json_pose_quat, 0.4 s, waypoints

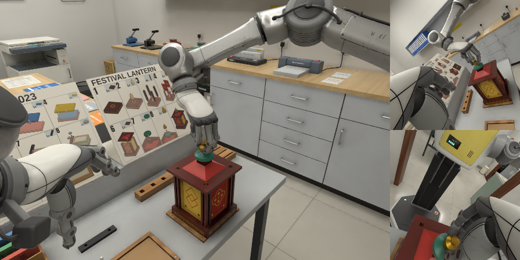R 586 23 242, 0 0 -100, -96 27 0, 20, tips 15 32 135, 26 69 136, 7 68 135, -11 43 71. L 522 353 304, 17 -29 -94, -48 81 -34, 104, tips 9 10 133, 25 -112 135, 6 -113 135, -11 -113 131. Base. Camera 187 463 584, 62 -64 -45, -72 -69 -2
{"right": {"position": [0.586, 0.023, 0.242], "rotation": [0.001, 0.605, -0.796, 0.000], "gripper": 0.020, "thumb": [0.015, 0.032, 0.135], "index": [0.026, 0.069, 0.136], "middle": [0.007, 0.068, 0.135], "ring": [-0.011, 0.043, 0.071]}, "left": {"position": [0.522, 0.353, 0.304], "rotation": [0.045, -0.258, 0.951, -0.166], "gripper": 0.104, "thumb": [0.009, 0.010, 0.133], "index": [0.025, -0.112, 0.135], "middle": [0.006, -0.113, 0.135], "ring": [-0.011, -0.113, 0.131]}, "base": [0.000, 0.000, 0.000]}

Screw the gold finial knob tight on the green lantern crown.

{"right": {"position": [0.586, 0.023, 0.241], "rotation": [0.001, 0.602, -0.799, 0.000], "gripper": 0.001, "thumb": [0.019, 0.063, 0.121], "index": [0.023, 0.053, 0.130], "middle": [0.006, 0.054, 0.129], "ring": [-0.011, 0.043, 0.068]}}
